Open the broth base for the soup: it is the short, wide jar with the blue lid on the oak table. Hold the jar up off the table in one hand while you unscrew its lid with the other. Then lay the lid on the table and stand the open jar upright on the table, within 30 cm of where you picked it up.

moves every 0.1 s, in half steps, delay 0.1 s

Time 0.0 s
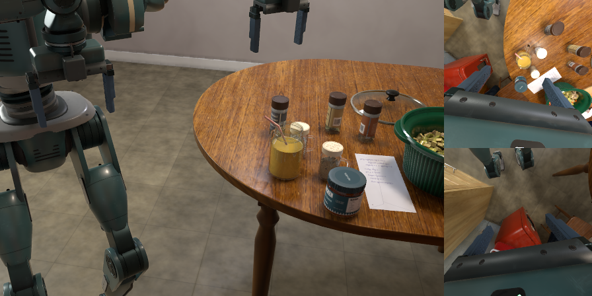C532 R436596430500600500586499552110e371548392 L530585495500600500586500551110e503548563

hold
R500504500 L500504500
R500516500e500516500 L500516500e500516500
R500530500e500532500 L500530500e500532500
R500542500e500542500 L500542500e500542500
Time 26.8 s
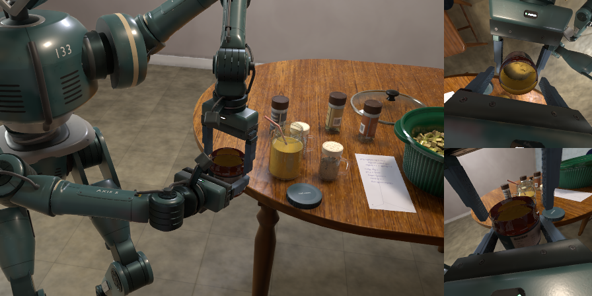C532 R506641455554518583584500446080e403626420 L505634452500600500420500560095e503551522

L500500500500500500460
L500498500500500500460
L502498499499500498490
R498500501500500500530 L502500499499500498490
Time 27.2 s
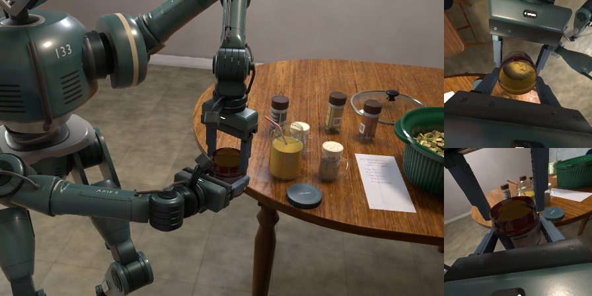C532 R506641455554518582584500445080e403626420 L505634453499600500420499560074e503551522

L502500499500500500490
hold
hold
hold
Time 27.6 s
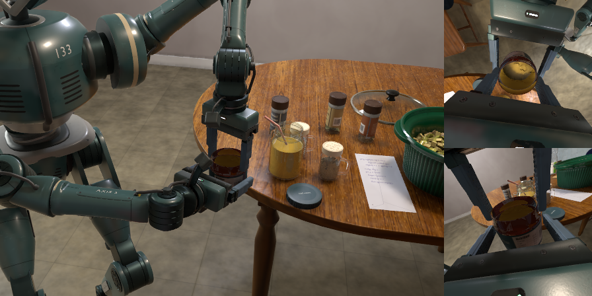C532 R506641455554518582584500445104e402626420 L505634452500600500420500559074e503551522

hold
R499500498 L501498502
R495500491 L512498514
R488500482 L527500529
R477500465 L549502532
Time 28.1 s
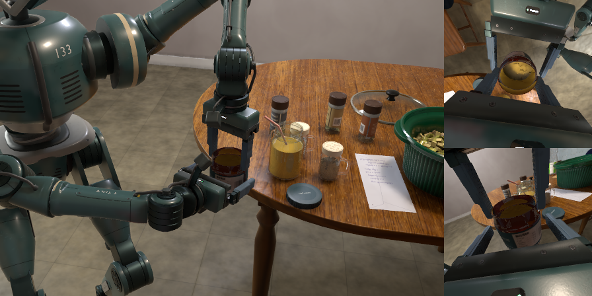C532 R506641454554518582584500445110e402626420 L506634454500600500420500559074e503551523

R467500452 L571502530
R460500438 L586502517
R455500433 L593504504
R459500440 L595504499
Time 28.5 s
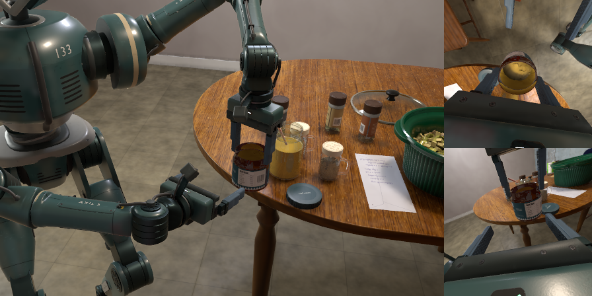C532 R500641446554518582584500445110e396628413 L518635459499600500420499560074e506556529

R467500452 L595504499
R478498468 L597504498
R488500482 L596504496499502498500
R496500493 L594504497
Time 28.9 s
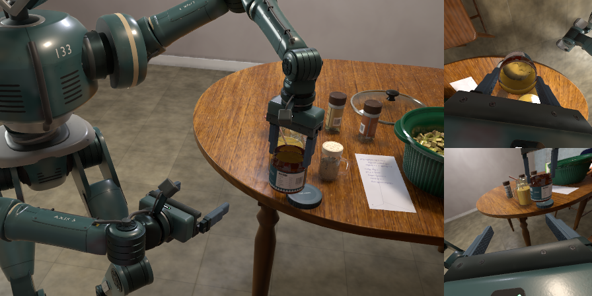C532 R492641433554518582584500445110e390628407 L539636460499600500420499559074e510561524

L595506499
L594506497
R500500500 L591508496
L578522497
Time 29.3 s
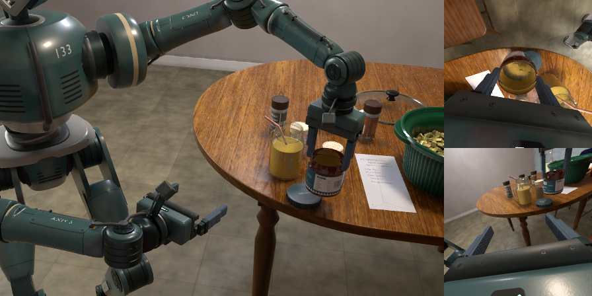C532 R491641432554518582584500445110e389628407 L563638460499600501420499560074e513568514

L560536497497500499500
L533546498e501536461
L510548497e494508467
L501534497e490494469
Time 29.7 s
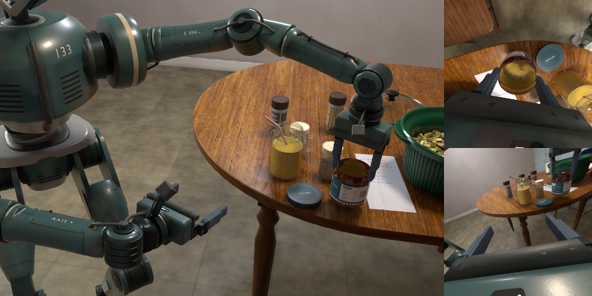C532 R491642432554518582584500445110e389628407 L576645460499600500420500560074e514579502

L502520499e491496475
L503508501e495498487
L500502500
hold
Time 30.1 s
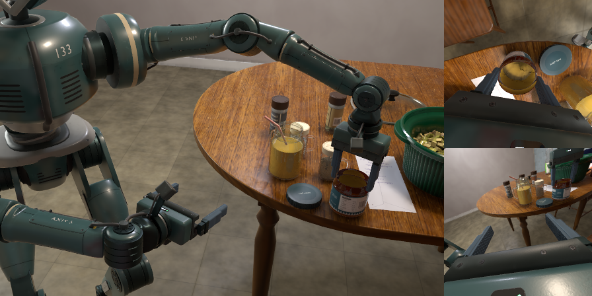C532 R491641432554518582584500445110e389628407 L576650460500600500420500560074e513578496

hold
hold
L500500500500500500536
hold
hold
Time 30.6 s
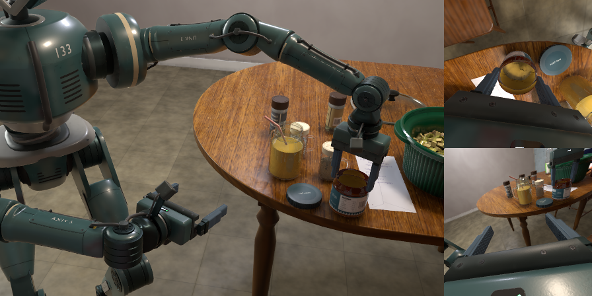C532 R491641432554518582584500445110e389628407 L576650460500600500420500560074e513578496

hold
hold
hold
hold
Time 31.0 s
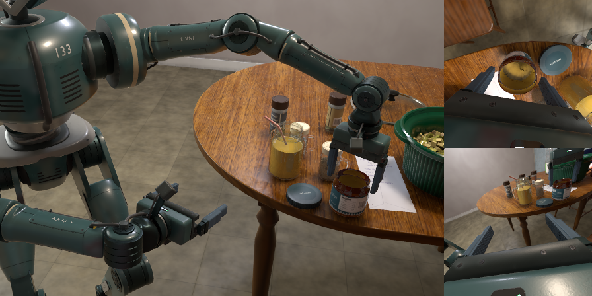C532 R491641432554518582584500445110e389628407 L576650460500600500420500560098e513578496

hold
L500498500
L500488500
L498472501e503492510
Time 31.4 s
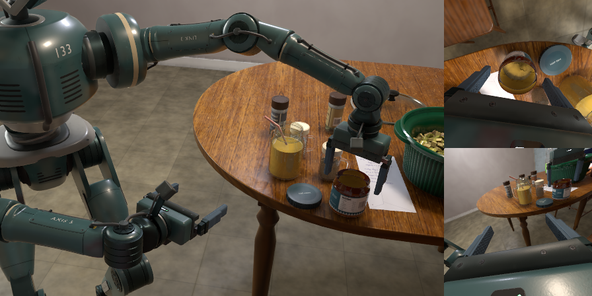C532 R491641432554518582584500445110e389628407 L576650460500600500420500560110e513578496

L498450501e502488517
L496432502e500480521
L484418500e497464529
L468418499e496454539
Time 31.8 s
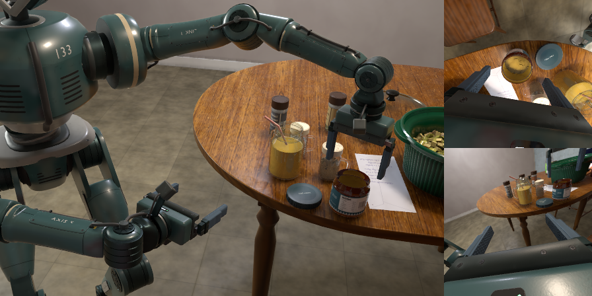C532 R491641432554518582584500445110e389628407 L575638460500600500420500560110e513575500

L458432498e493456542
L458452498e493464538
L467470497
L479484500
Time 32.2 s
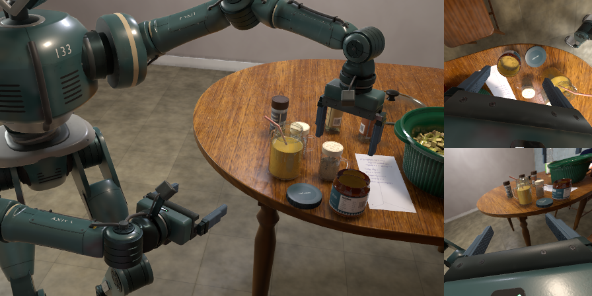C532 R491641432554518582584500445110e389628407 L567624459500600500420501560110e511565509

L491494500
hold
hold
hold
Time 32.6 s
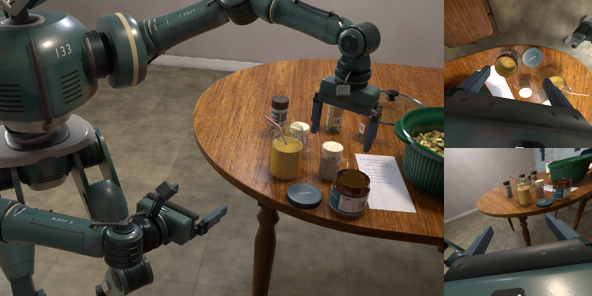C532 R491641432554518582584500445110e389628407 L565623459500600500420500560110e510563511

hold
hold
hold
hold
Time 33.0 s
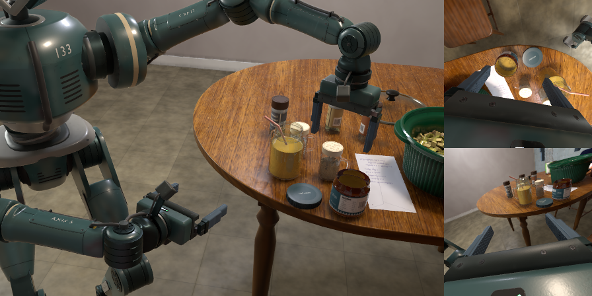C532 R491641432554518582584500445110e389628407 L565623459500600500420500560110e510563511

hold
hold
hold
hold
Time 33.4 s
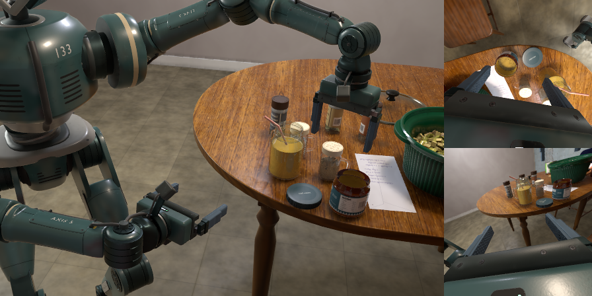C532 R491641432554518582584500445110e389628407 L565623459500600500420500560110e510563511

done
